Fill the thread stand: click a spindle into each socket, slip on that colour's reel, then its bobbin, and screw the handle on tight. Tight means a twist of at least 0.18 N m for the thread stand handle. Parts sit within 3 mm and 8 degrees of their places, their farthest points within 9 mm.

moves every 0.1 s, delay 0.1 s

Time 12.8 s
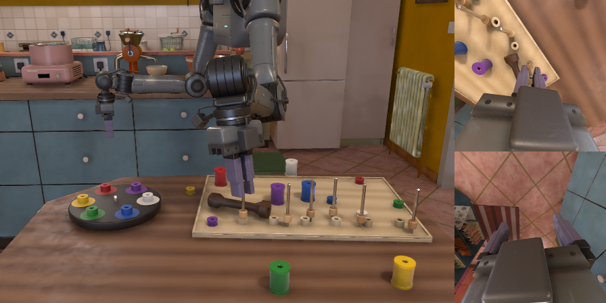C518 R381613660500600500472500596094e468566682 L507579429512598485422500438014e526553519

L500515500
L500506500
hold
hold
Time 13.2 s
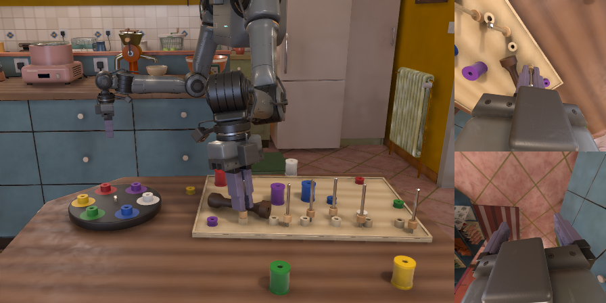C518 R381613660500600500472500596094e468566682 L507585429513598485422500438009e526555521

hold
hold
hold
L499490500
L497479501
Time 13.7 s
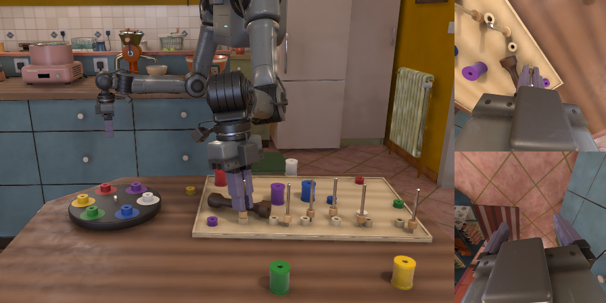C518 R381614660500600500472500596094e468566682 L507583429513598485422500438009e526555520

L483475503
L467478506
L455486509
L450494511
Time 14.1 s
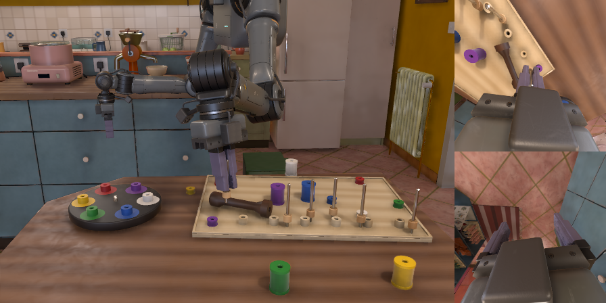C518 R381613660500600500472500596094e468566682 L494574432513598485422500438009e522552517

L449499512
L449500511
L448501511
L448501511
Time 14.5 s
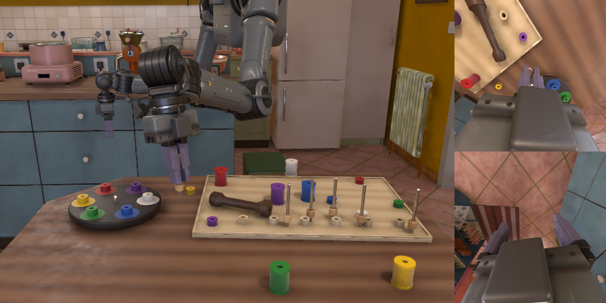C518 R381614660500600500472500596094e468566682 L474574436513598485422501438009e516551516

L449501511
L449501511
L448501511
L448501511
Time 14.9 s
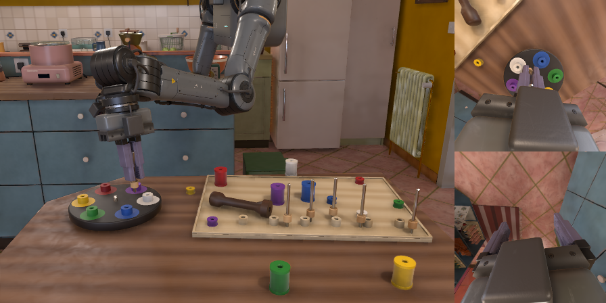C518 R381614660500600500472500596094e468566682 L452575442513598485422501437009e504547515

L450501511
L453502510
L463504507
L475505505
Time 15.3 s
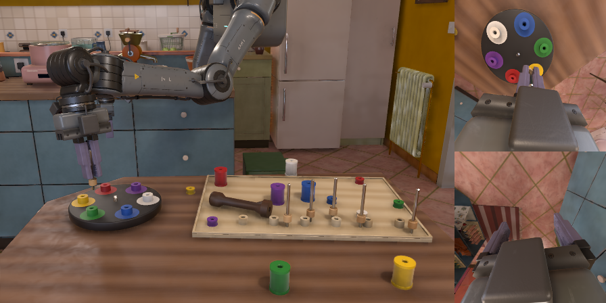C518 R381613660500600500472500596094e468566682 L429576447513598485422501437009e487538515

L488504503
hold
hold
hold
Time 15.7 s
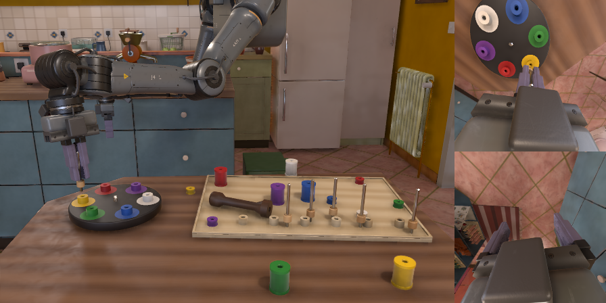C518 R381614660500600500472500596094e468566682 L426577447512598485422500438009e485537515

L500500500500500500512
hold
hold
hold
hold
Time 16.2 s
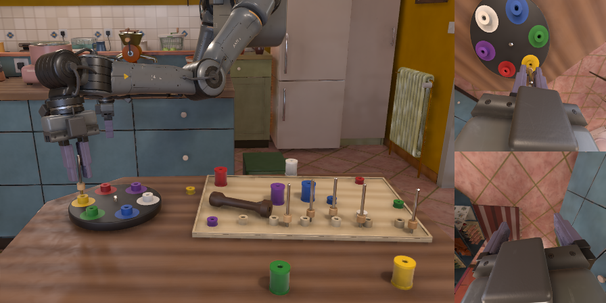C518 R381614660500600500472500596094e468566682 L425577447512598485422500438021e485537515

hold
hold
hold
hold
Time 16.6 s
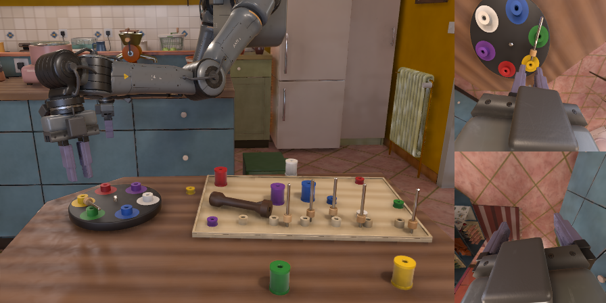C518 R381614660500600500472500596094e468566682 L425577447512598485422500438021e485537515

hold
L504494496502500502500
L508488490505500504500
L514490481509501507500
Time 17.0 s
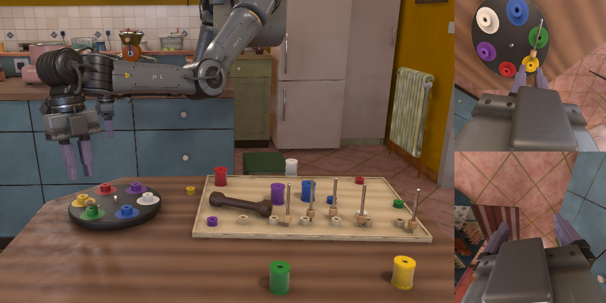C518 R381613660500600500472500596094e468566682 L427575446510599487422500438021e485537515

L518497476513501510500
L519502475514501511500
L518505477512502510500
L514508481509501508500
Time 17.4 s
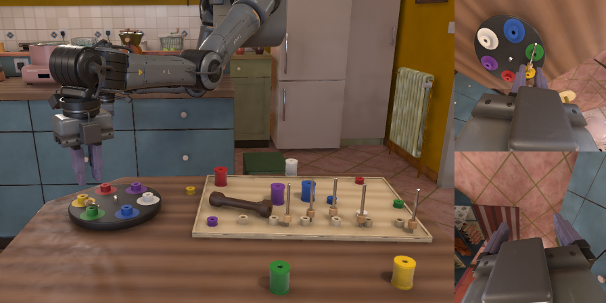C518 R381614660500600500472500596094e468566682 L435574435494600508420500439021e483527508

L510510486506501505500
L505506493
L502502498500500501500
hold
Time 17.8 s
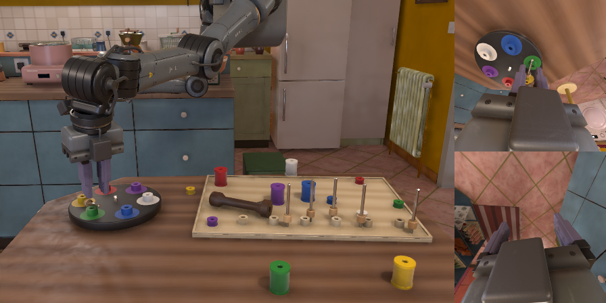C518 R381614660500600500472500596094e468566682 L438577431489598514420500440021e484522504

L500500501
hold
L500501499
L500507499
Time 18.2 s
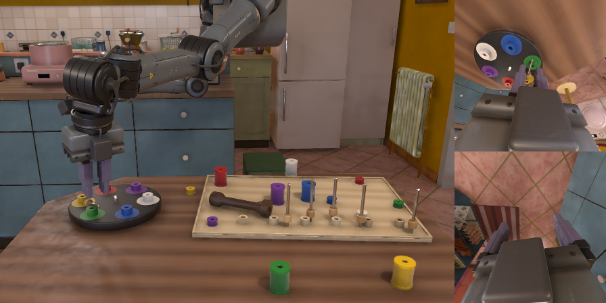C518 R381614660500600500472500596094e468566682 L438577431489598514420500440021e484522504

L500512499
L500516499
L500517499500500500479
L500512499
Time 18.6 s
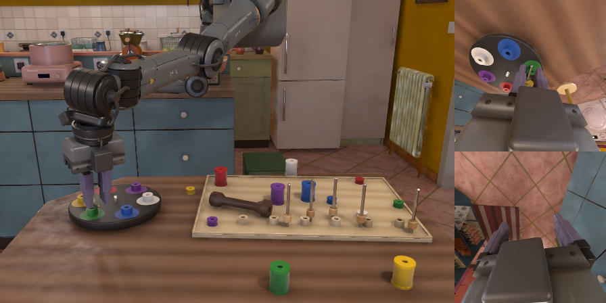C518 R381614660500600500472500596094e468566682 L438583431489598514420500440021e484521504

L500505500
L500501500
hold
hold
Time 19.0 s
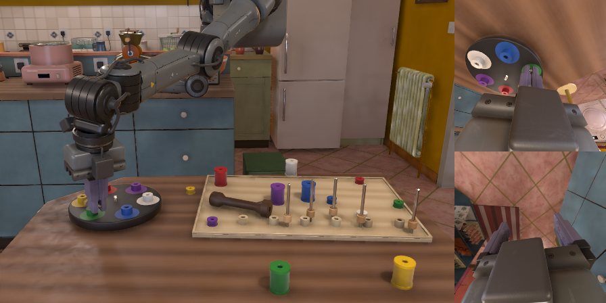C518 R381614660500600500472500596094e468566682 L438585430489598514420500440005e485520503

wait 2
L500490500499500499500
L500480500497500499500
L500479499492502498500
L499482500487504496500
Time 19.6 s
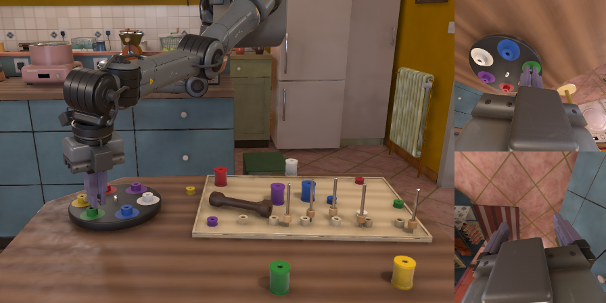C518 R381614660500600500472500596094e468566682 L438579430490599510420498440005e485526506

L498485501484505495500
L497488502484505494500
L497489503484504494500
L495490504484504494500
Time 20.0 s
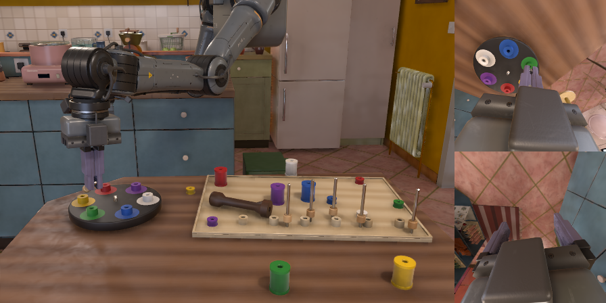C518 R381613660500600500472500596094e468566682 L437573431498599486415491448005e490537512

L495491505484505494500
L495492506484505494500
L494493506484504493500
L494494506484504492500
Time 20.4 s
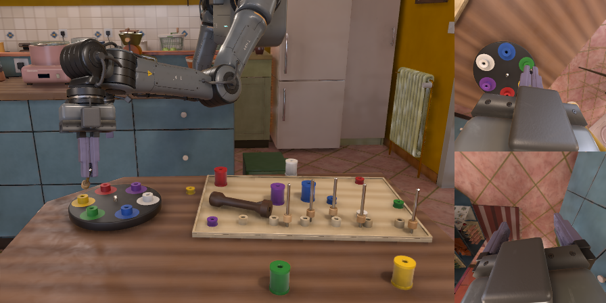C518 R381613660500600500472500596094e468566682 L435569433504593465411487456005e496541513

L494494507485504492500
L494495508485504492500
L493495508485504492500
L493495508485504492500
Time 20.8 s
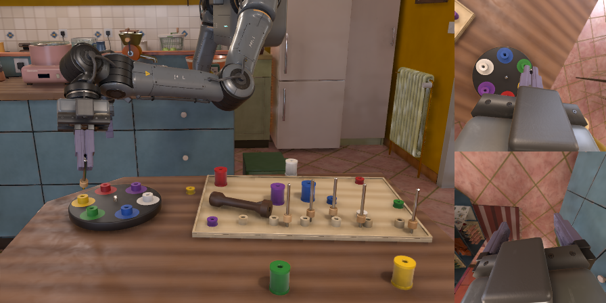C518 R381614660500600500472500596094e468566682 L432567437513579440407489465005e505539507

L493495508485503492500
L493496509485503491500
L493497509485503490500
L493499509486502491500
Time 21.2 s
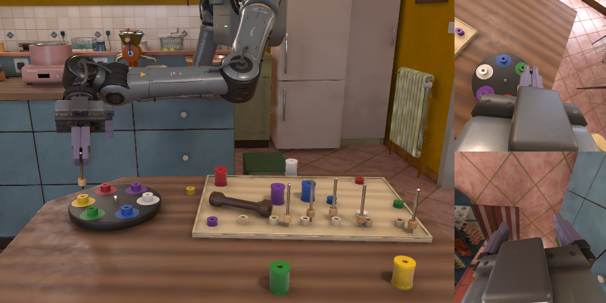C518 R381614660500600500472500596094e468566682 L429565441519560422404494472005e506530500

L494503510488501492500
L494507510491501494500
L496505506496501497500
hold
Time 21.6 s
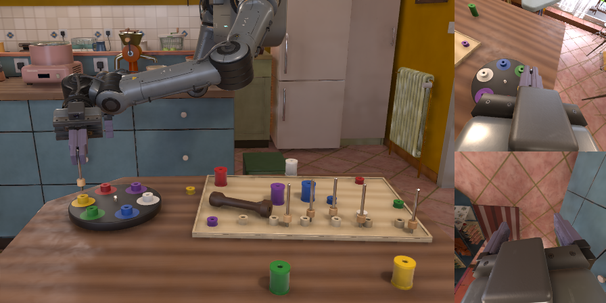C518 R381613660500600500472500596094e468566682 L426566445523544413403499474005e502525498

hold
L500505500
L500511500
L500512501
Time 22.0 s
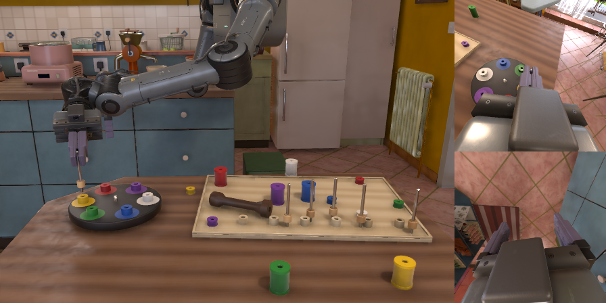C518 R381614660500600500472500596094e468566682 L426568445523544413403500475005e502526498

L500510501
L500507500500500500500
hold
hold
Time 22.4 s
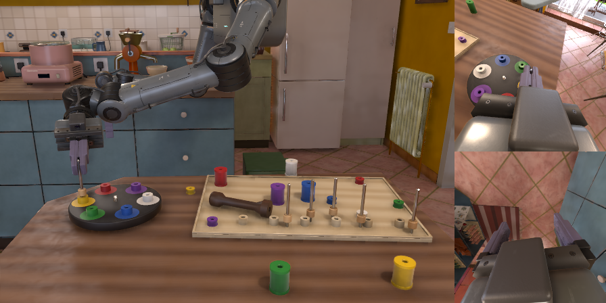C518 R381614660500600500472500596094e468566682 L426571445523544413403500475005e501527499

L500500500500500500515
hold
hold
hold
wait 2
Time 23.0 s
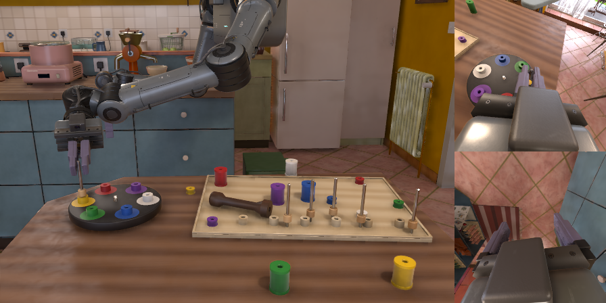C518 R381614660500600500472500596094e468566682 L426571445523544413403500475020e501527499

hold
hold
L500493500501500501500
L500486501504500502500
L499489501509499505500
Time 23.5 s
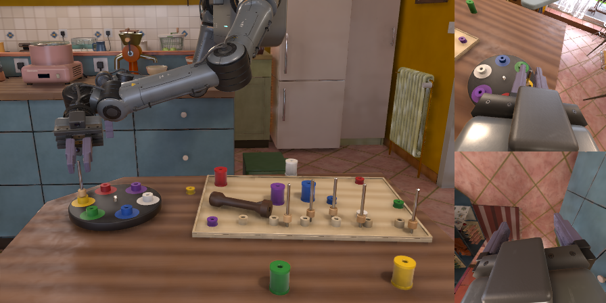C518 R381613660500600500472500596094e468566682 L426569445522545414403499475020e502527499

L499495502514497507500
L500499503516497508500
L499499502516497508500
L499498502516497508500
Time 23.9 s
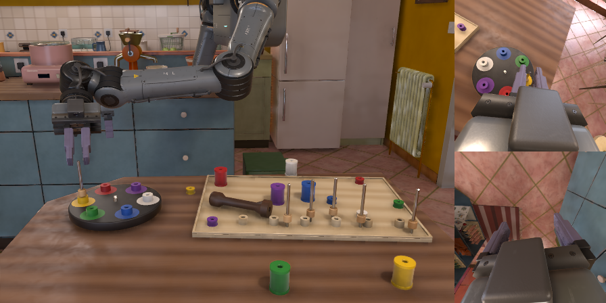C518 R381614660500600500472500596094e468566682 L426567446519567429405494470020e503535504

L499497502516497508500
L500498502516496507500
L500498502516496507500
L499497502516496507500
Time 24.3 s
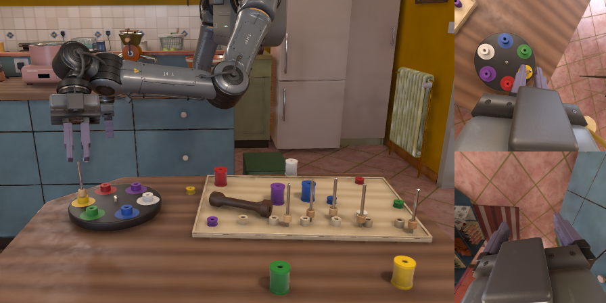C518 R381614660500600500472500596094e468566682 L426566447514583446407492464020e500539509

L500497502517496507500
L500497501517496506500
L500498500516495506500
L499498500516495505500
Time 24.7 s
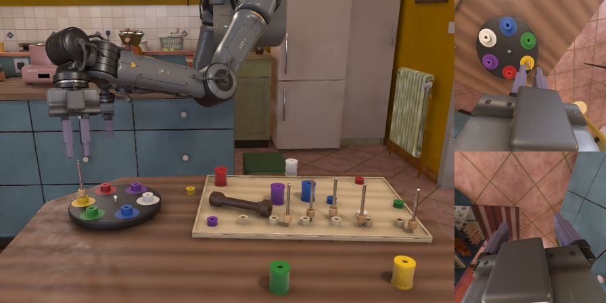C518 R381614660500600500472500596094e468566682 L426565447507596474411494455020e490539514

L500499500516495505500
L500499498516496505500
L501500497514497504500
L500500498508498502500
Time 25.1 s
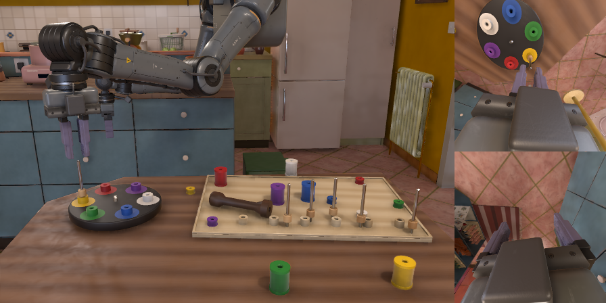C518 R381614660500600500472500596094e468566682 L426564447501600498414499449020e482533514

hold
hold
hold
L501508499
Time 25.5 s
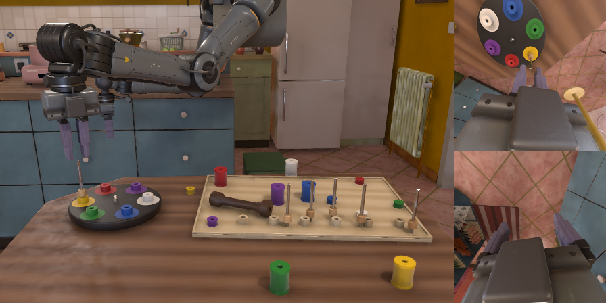C518 R381614660500600500472500596094e468566682 L425565447500600500414500448020e481532514

L501518498
L501526500
L500529501
L500528500
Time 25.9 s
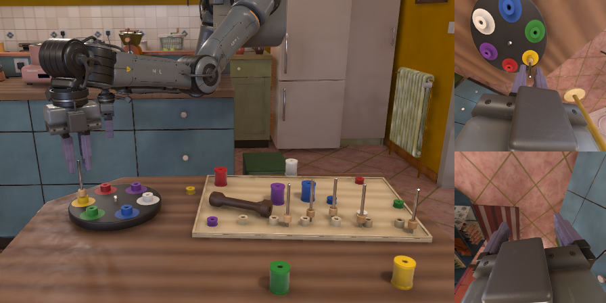C518 R381614660500600500472500596094e468566682 L426575447500600500415500448020e482535515

L500523500500499501480
L500514500
L500506500500500500500
hold
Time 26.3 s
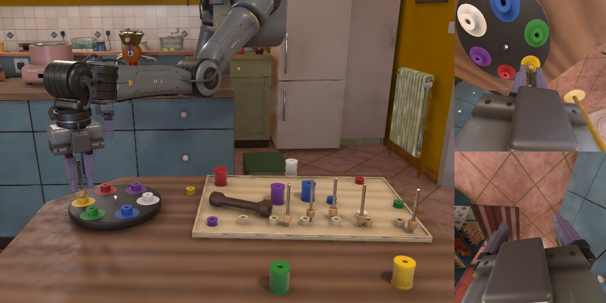C518 R381614660500600500472500596094e468566682 L426582446500600500415500447016e482536516

hold
hold
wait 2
L502509502501500499500
L504517505
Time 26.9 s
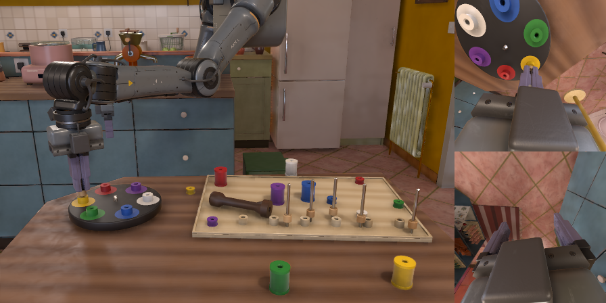C518 R381614660500600500472500596094e468566682 L426582446500600500415500448005e482536516

L505521507501500498500
L506524508
L506526508502501498500
hold
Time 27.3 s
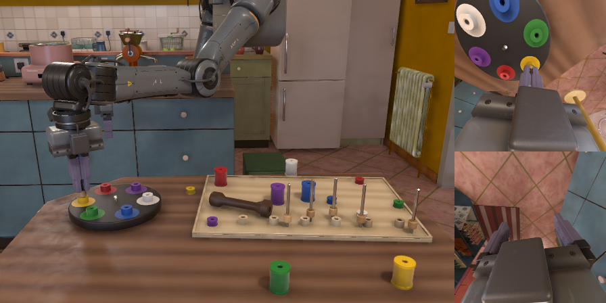C518 R380613659500600500472500596094e468566682 L426582446500600500415500447005e482536517

L505517506501500499500
L503509503500500499500
L501502500500500500500
L500496499
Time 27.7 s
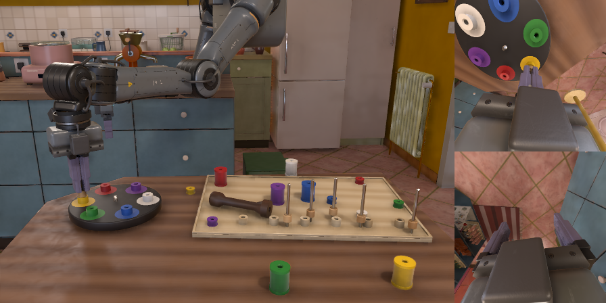C518 R380614660500600500472500596094e468567682 L426582446500600500415500448005e482536517

L500495498499500500500
hold
hold
hold
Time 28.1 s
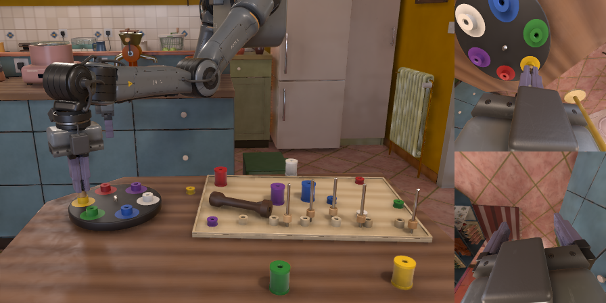C518 R381613660500600500472500596094e468567682 L426582446500600500415500448005e481536516

L500497499500500500515
L500499499
hold
L500500500
hold
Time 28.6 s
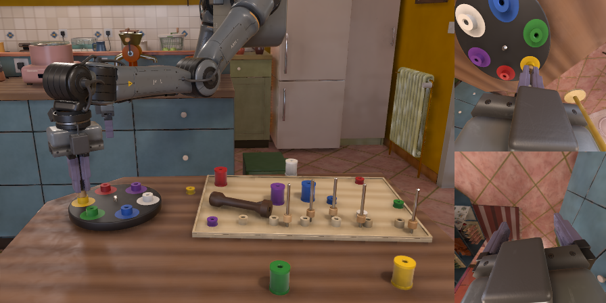C518 R381613660500600500472500596094e468566682 L426582446500600500415500448020e481535516

hold
hold
L500500500
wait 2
L500488500
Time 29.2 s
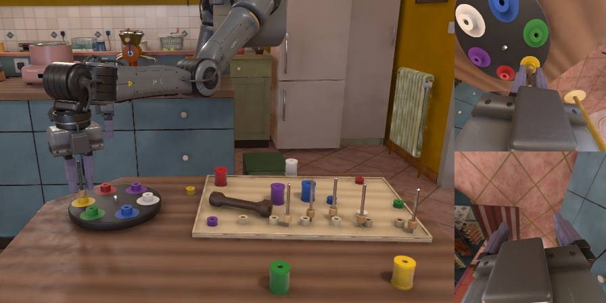C518 R381614660500600500472500596094e468566682 L426582446500600500415500448020e481536516

L500475500
L500461499
L502452499500499500500
L511452497498498501500
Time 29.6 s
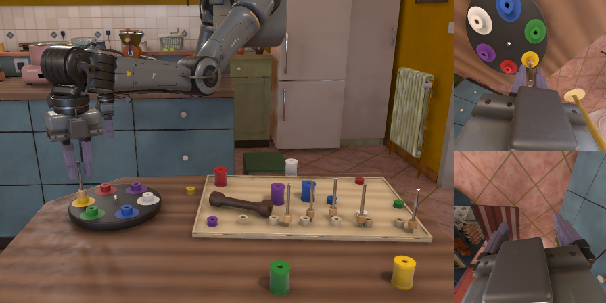C518 R381613660500600500472500596094e468566682 L426569446500600499415499448020e482533514

L523460495496496501500e513506495
L538480491495493502500e521518501
L549497488493491503500
L553505488493490503500
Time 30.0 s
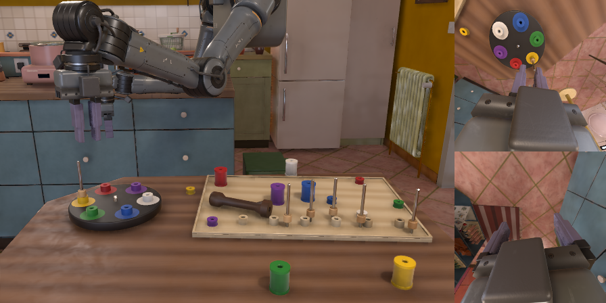C518 R381613660500600500472500596094e468567682 L438555443497600492419493441020e491540513

L553506488494489504500
L552506487495489504500
L553506488496490503500
L553505489498490502500
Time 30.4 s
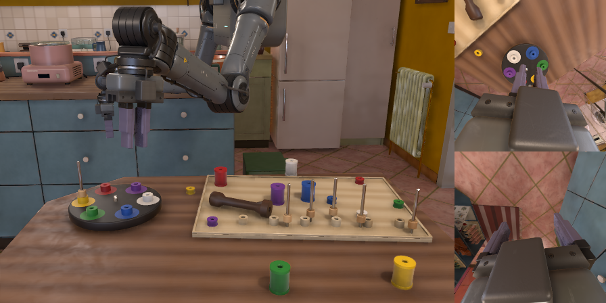C518 R381613660500600500472500596094e468567682 L459557438493598483429483431020e502547515

L553506489500489501500
L553506489502489501500
L553505490504490500500
L553505490504490500500e514499497
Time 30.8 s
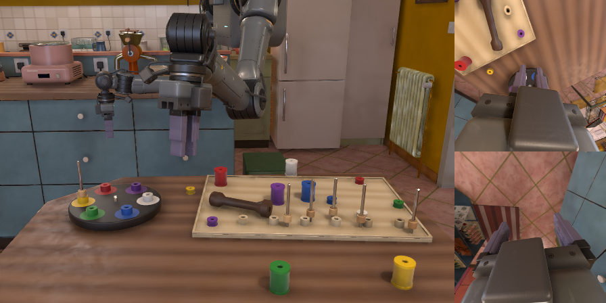C518 R381613660500600500472500596094e468567682 L485560432493598482443482420020e515551516

L552505490504490499500e504500499
L550506491504490499500e505498497
L550507491503490498500
L551507491504492498500
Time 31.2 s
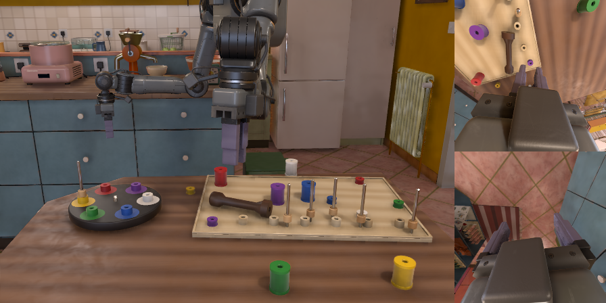C518 R381613660500600500472500596094e468567682 L508563428496599488457487411020e519550514

L548508492505494498500
L535511495506496498500
L520514498507498499500
L508510500
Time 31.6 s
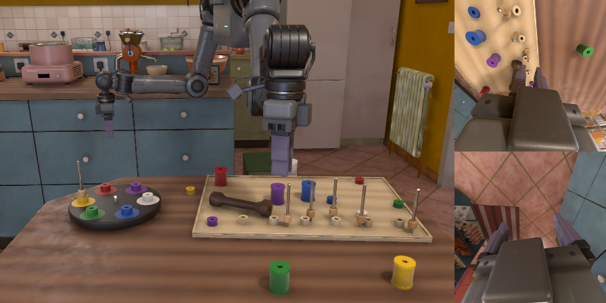C518 R381614660500600500472500596094e468567682 L527567425500600496464496407020e526546510

hold
hold
L500500500
hold
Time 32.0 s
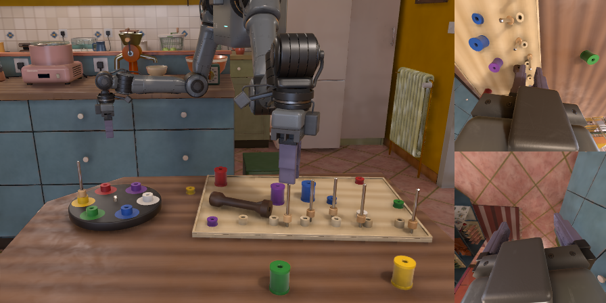C518 R381614660500600500472500596094e468567682 L528569425500600498464498407020e526546510

hold
L501507500502500500500
L501516500
L501524500501499500500
L500529501
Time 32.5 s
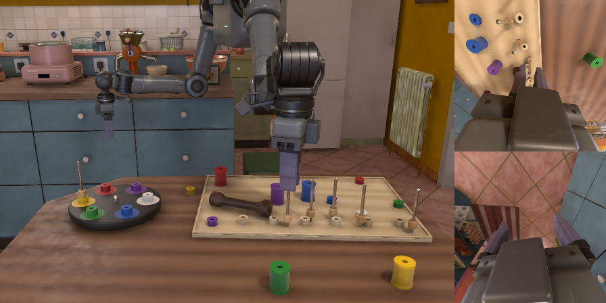C518 R381614660500600500472500596094e468567682 L528575425500600500464500407020e527547511

L499529501
L499524500500501500480
L500514499
L501506499
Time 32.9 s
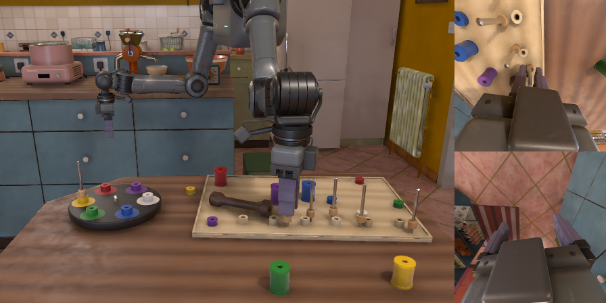C518 R381613660500600500472500596094e468567682 L528585425500600501464501407020e526549513

hold
hold
hold
hold
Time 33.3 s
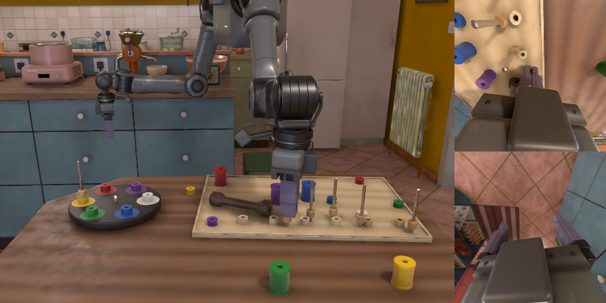C518 R381614660500600500472500596094e468567682 L528586425500600501464500407005e526549513

hold
L498488501
L494476502
L480474506497499500500
L464478511494499500500
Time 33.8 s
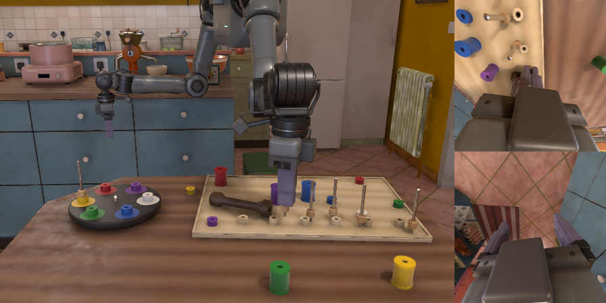C518 R381614660500600500472500596094e468567682 L524578426500600498465498407005e525549514

L453487517494500501500
L449495518495500501500
L449500518497500501500
L449501518498501502500
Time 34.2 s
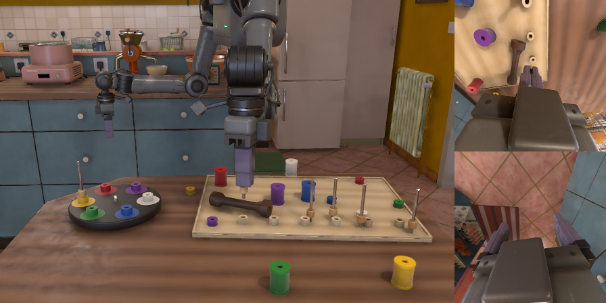C518 R381614660500600500472500596094e468567682 L502574434499600490465491407005e519555521

L448501518
L448501519499500502500
L448501519500500502500
L449501519501500502500
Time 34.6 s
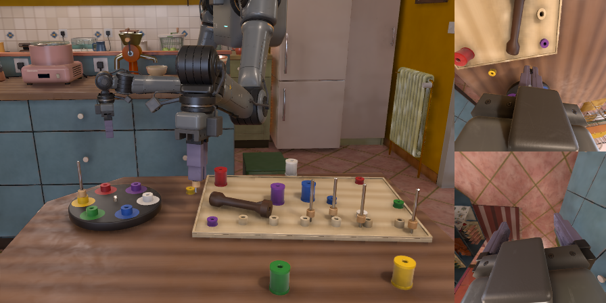C518 R381613660500600500472500596094e468567682 L482575441497599489464488407005e515556524

L449501519
L449501520502500501500
L449501520503500501500
L449501519504500500500
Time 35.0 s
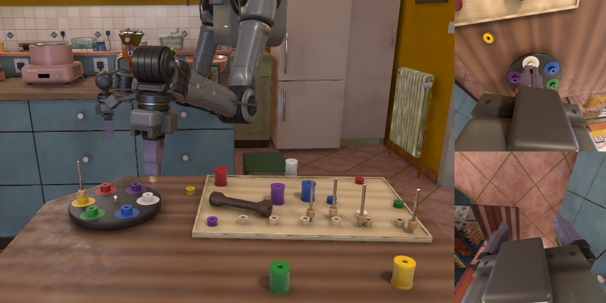C518 R381614660500600500472500596094e468567682 L457575452495600492465491407005e504555526

L450502519504500499500
L452502519504500498500
L463503516504500498500
L475503511504500498500
